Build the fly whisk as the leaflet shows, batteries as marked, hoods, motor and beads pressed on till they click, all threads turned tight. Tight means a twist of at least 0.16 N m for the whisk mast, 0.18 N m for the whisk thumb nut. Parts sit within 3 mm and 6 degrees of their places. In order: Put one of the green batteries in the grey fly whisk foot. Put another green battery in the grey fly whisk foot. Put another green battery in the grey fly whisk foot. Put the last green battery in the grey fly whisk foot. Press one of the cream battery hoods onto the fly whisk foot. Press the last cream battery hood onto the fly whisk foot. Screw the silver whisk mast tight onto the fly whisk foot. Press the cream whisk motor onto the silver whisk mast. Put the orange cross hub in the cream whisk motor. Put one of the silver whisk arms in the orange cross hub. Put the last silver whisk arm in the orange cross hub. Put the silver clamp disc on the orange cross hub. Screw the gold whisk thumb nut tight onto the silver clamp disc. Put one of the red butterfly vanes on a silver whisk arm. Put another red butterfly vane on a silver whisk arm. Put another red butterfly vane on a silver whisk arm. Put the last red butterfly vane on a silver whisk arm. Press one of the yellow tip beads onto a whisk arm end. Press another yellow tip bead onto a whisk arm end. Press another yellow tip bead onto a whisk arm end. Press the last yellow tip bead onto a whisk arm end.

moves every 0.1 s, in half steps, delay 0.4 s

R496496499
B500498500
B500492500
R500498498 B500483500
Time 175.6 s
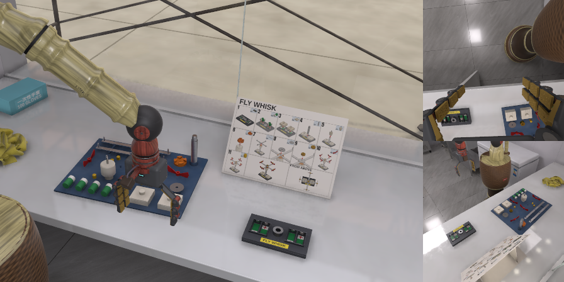C533 R470708472500600500407500537132e385577473

B500474500
B500466500
B500459500
B500453501
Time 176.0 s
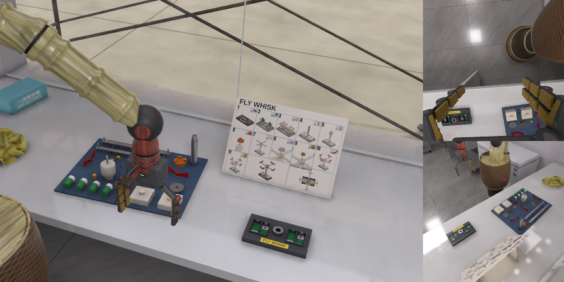C533 R472708471500600500407500537132e386577473

B500448501
B500445500
B500443500
B500442500
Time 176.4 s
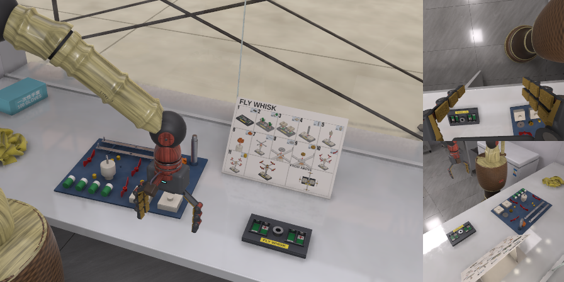C533 R486708465500600500407500537132e399577468

B500442500
B500444500
B500448501
B500453501
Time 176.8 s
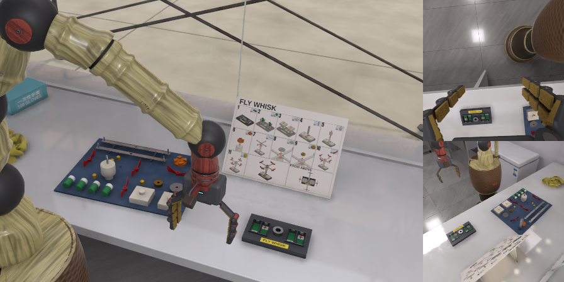C533 R508708457499600500407499537132e420577459

B500459500
B500466500
B500474500
B500482500
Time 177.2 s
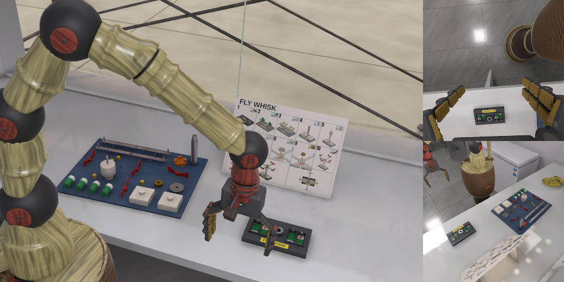C533 R529708448499600500407499537132e441577450

B500491500
hold
hold
hold
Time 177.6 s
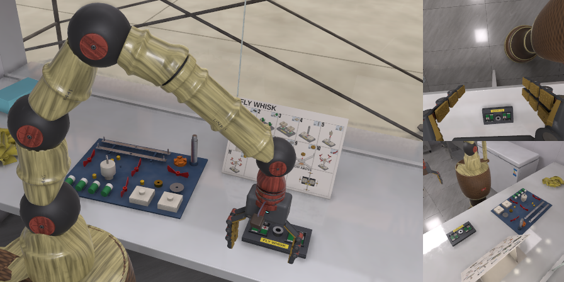C533 R541708443499600500407499537132e454576445

hold
R480492516500506500460
R452488538500512500460
R426496558500516500460
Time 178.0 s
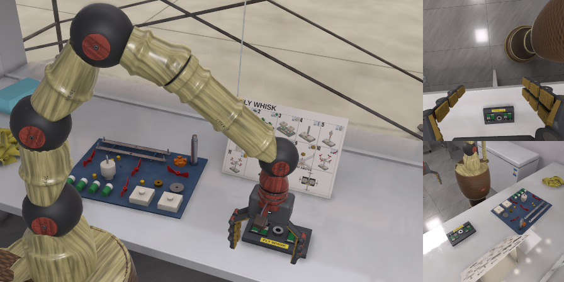C533 R542708443500600500407500537132e456576444

R415512568500520500500
R414524572502522500460
R414528572502522500460
R414528572502522500460
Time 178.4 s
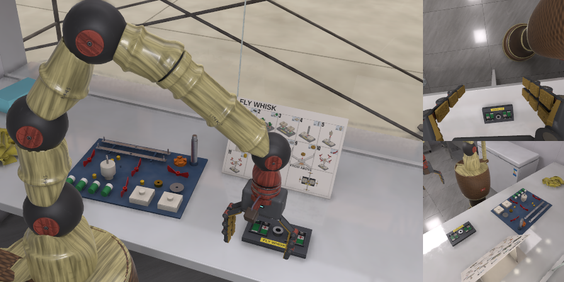C533 R537707448500600500409500542131e452575445

R414526572502522500460
R414524572504522501467
R413524571503522503500
R413526571503522503500
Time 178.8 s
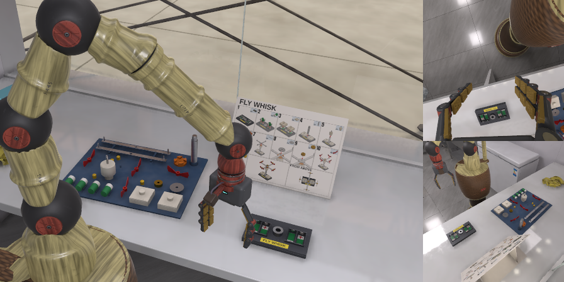C533 R519712464500600499417501556100e442573448

R414526572504520501500
R414526572504520501500
R414524572503522503500
R414526572503522503500
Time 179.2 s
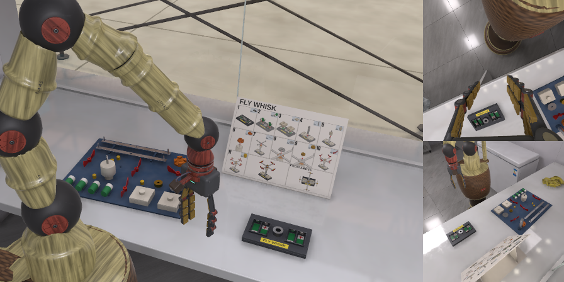C533 R501718479500600499428501569064e434573450

R414526572503522503500
R414526574503522503500
R414526574503522503500
R416526572503522503500
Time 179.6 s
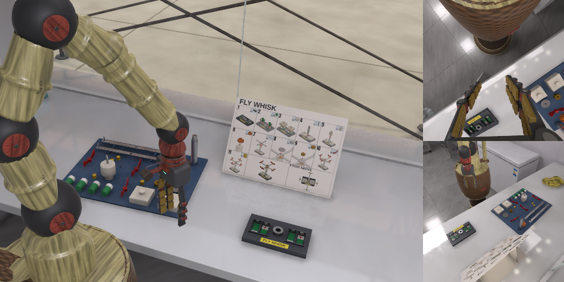C533 R483724495501600499440501580063e430573452

R416524572503522503500
R416524574503522503500
R414526574503522503500
R414526572503522503500
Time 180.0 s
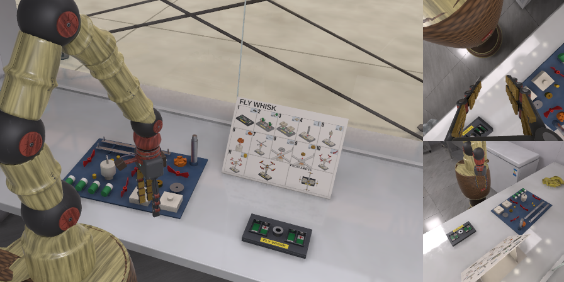C533 R465730510501600499453502588063e430575459

R416524572503522503500
R416524572503522503500
R416524574503522503500
R416526574503522505500
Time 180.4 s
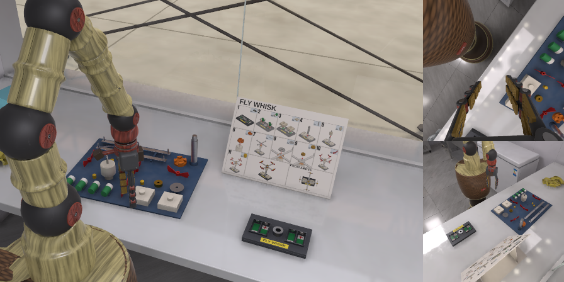C533 R447736526501600499468502595063e429578470

R416524574503522505500
R416524572503522503500
R416524572501522502500
R416526572501522502500
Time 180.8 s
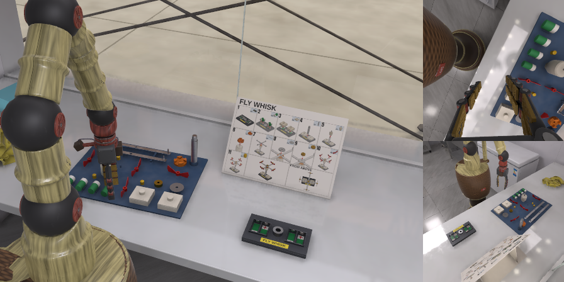C533 R429741541502600499484501599063e424582483

R416524574503522503500
R416524574503522503500
R418524573503522503500
R421528569501522502500
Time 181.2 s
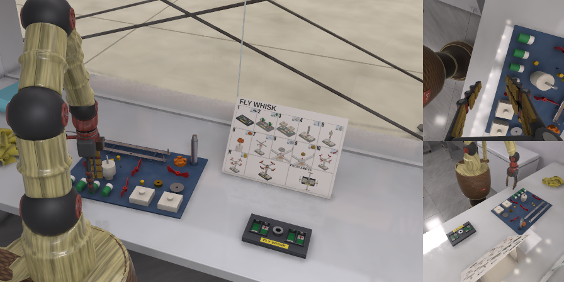C533 R412747556501600499500501600063e417589497

R429530563501520502500
R450528545501514502500
R471522526503508503500
R487514509
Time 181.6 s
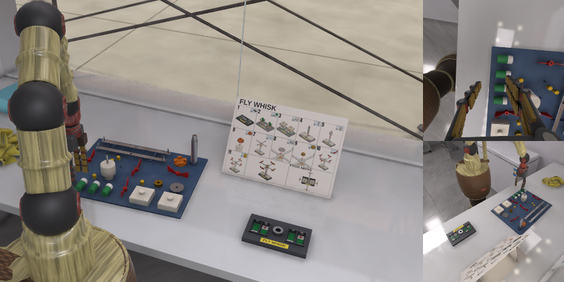C533 R394753572501600499516500599063e408597509

R497506503
hold
hold
R500498498500500500500
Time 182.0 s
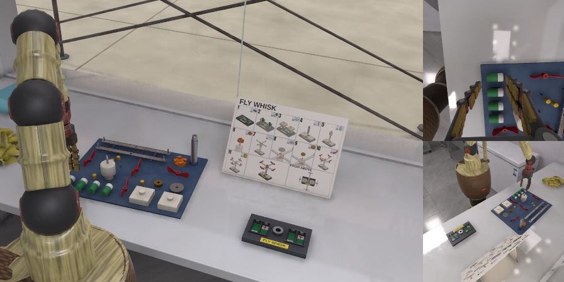C533 R384759580500600499525501597063e401605517

hold
R505494497
R520486493
R540480489500502500500
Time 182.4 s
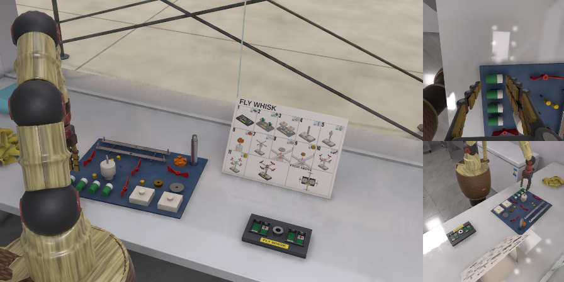C533 R384760581500600500525500597063e401606518

R557492487
R561510486500502500500
R546520489
R524518496
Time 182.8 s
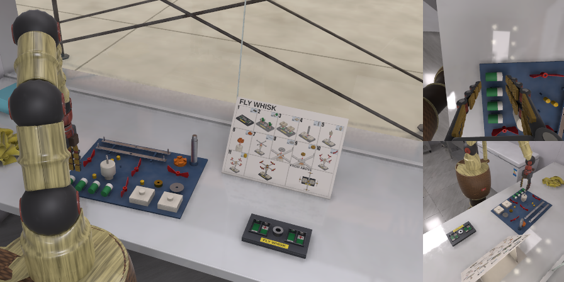C533 R387759580500600500525500597063e402605518

R507512496
R501506496
hold
hold
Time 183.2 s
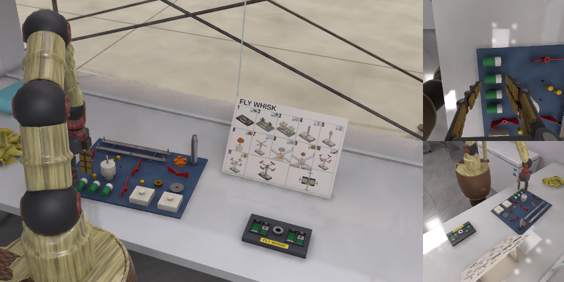C533 R397761578499600500526500596063e408605518

hold
hold
hold
R503494495
hold
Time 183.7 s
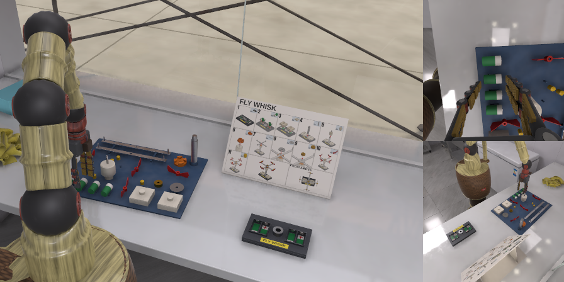C533 R398763578500600500526500597063e408606519

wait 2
R499510498
R496524499
R496526499
R498514500
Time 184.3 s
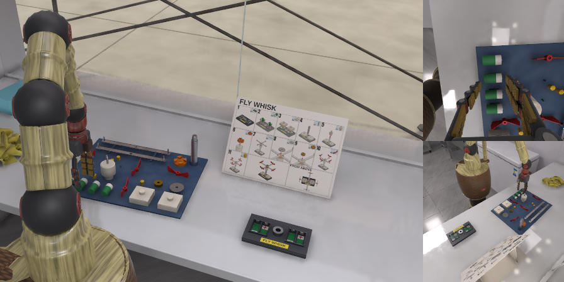C533 R398763578500600500526500597063e408606518

R500506498
R501502496
hold
hold
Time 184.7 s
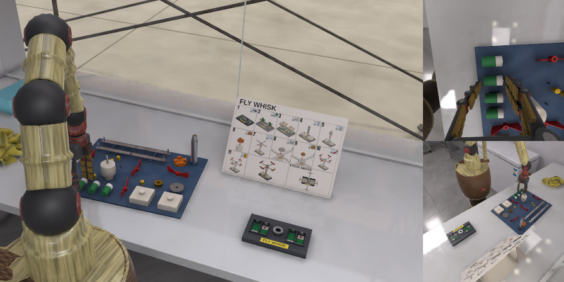C533 R397767578500600500526500596063e407609521

R500496498500500500477
hold
hold
hold
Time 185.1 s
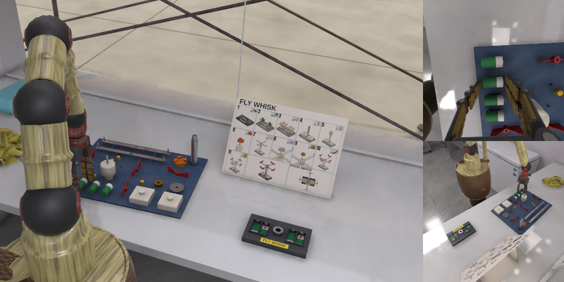C533 R397769578500600500526500596063e407609521

hold
hold
hold
hold
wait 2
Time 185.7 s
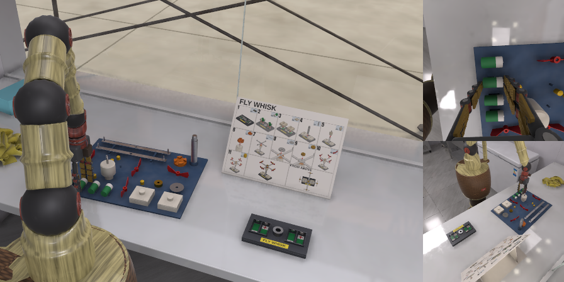C533 R397768578500600500526500597050e407609521

hold
hold
R507468496502496500500
R518440492502490500500
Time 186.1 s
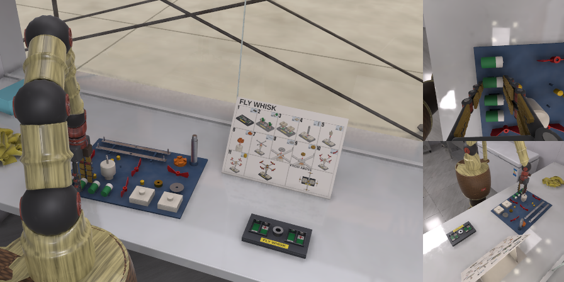C533 R397768578500600500526500597049e407609521

R545426484500474500500
R573436473498460500500
R590452470498450500500
R596470468499446498500
R596484468499444498500
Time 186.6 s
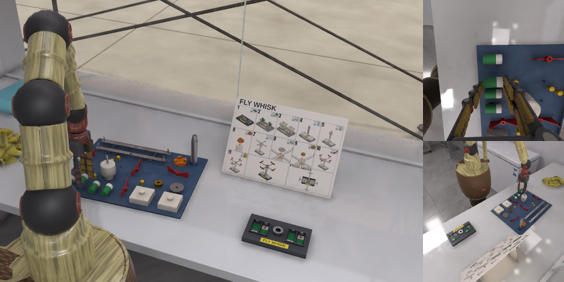C533 R400761577500600501521499598049e408605518

R596490468499446498500
R596494468499446498500
R596494468500444498500
R596496468500444498500
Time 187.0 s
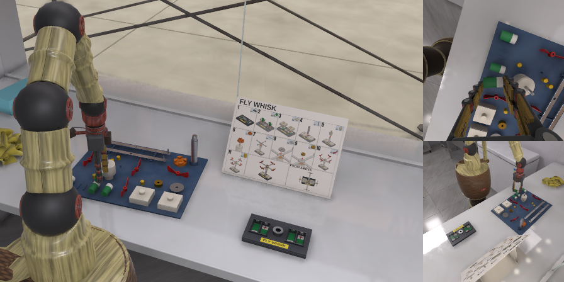C533 R418752571499600500484500599049e418597510

R596496468500446498500
R596498468499446498500
R596496468499444498500
R596496468499444498500
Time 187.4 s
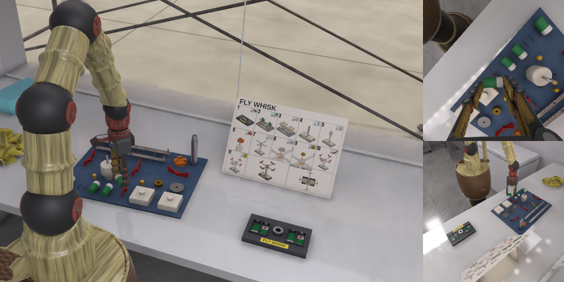C533 R438751565499600500447499585049e428595506

R596496468500446498500
R596498468501446496500
R596496468501444496500
R596496470499444498500
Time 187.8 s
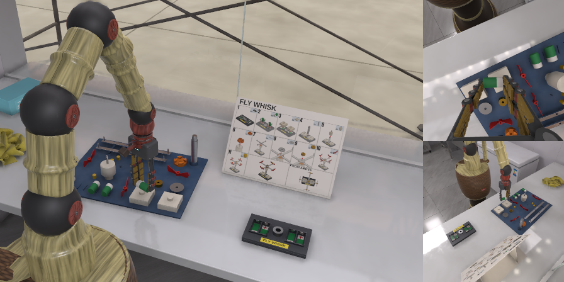C533 R458751559499600500418499557049e438594503

R598496470499446498500
R598498470499446498500
R596498468500446498500
R596496468501444496500
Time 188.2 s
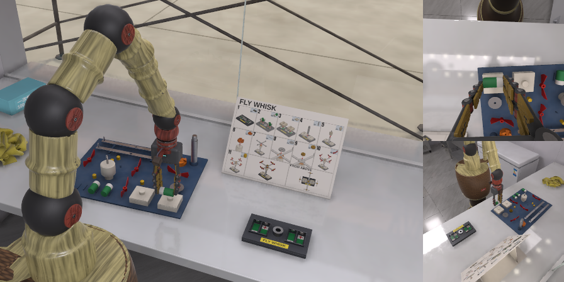C533 R478751552500600501402499521049e448594499

R596496468499444496500
R596496470499446498500
R596496470499446498500
R596496470500446498500
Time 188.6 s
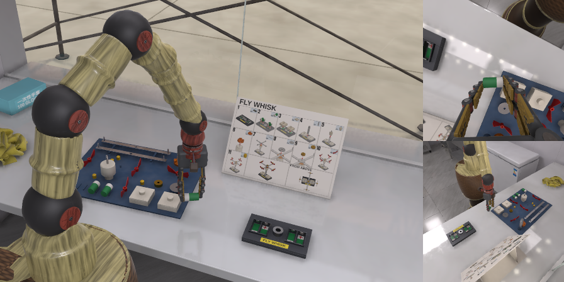C533 R498751546499600501402499482049e459596496

R594496470500444498500
R594496470499444498500
R594496470499446496500
R589500472501448496500
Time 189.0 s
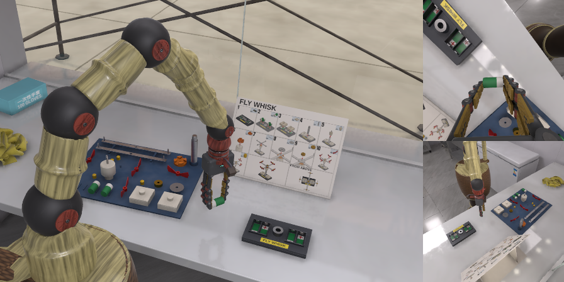C533 R519751540500600500417500444049e469599493

R580504474500452498500
R561508480499466498500
R538512487499478498500
R514510493500488498500
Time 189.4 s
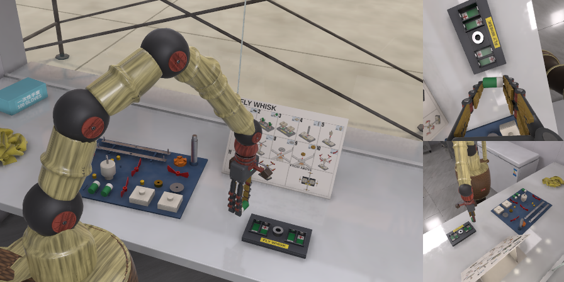C533 R539751534500600501445500416049e479603490

R502504499
R498498500
hold
hold
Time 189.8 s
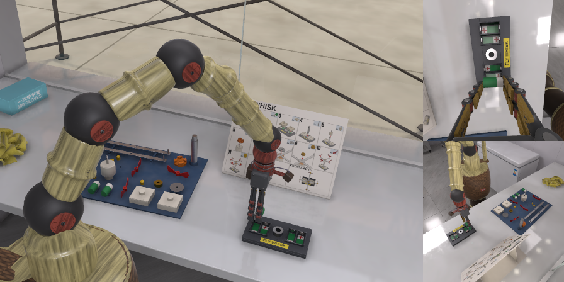C533 R550754530500600500466500406049e487608488

hold
hold
R496496499
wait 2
R496496499
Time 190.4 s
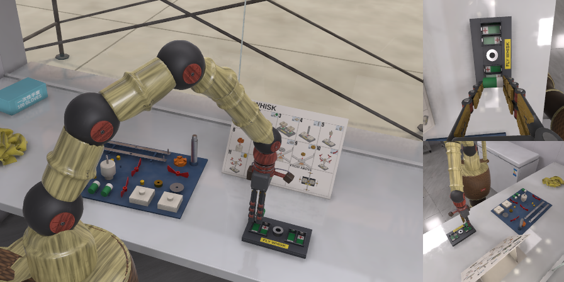C533 R551754530500600501466501406049e488609488

hold
R496498499
R498508500
R498522500
R496528499
R496528499
R496522499
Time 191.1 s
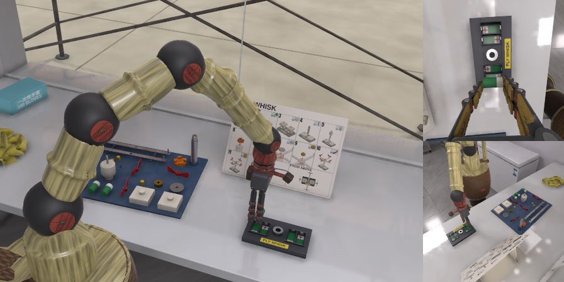C533 R550754530500600501466501406049e487609489

R496518499
R496514499
R498510500
R498504500
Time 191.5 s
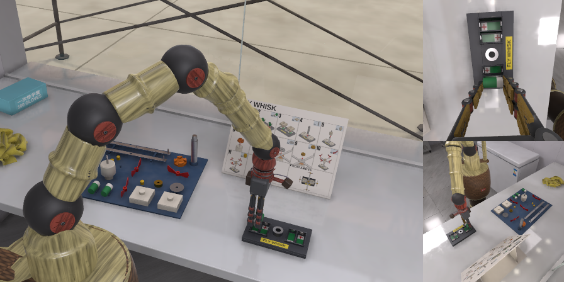C533 R550760530500600501466501406049e490612490

hold
hold
hold
R498496500500500500510
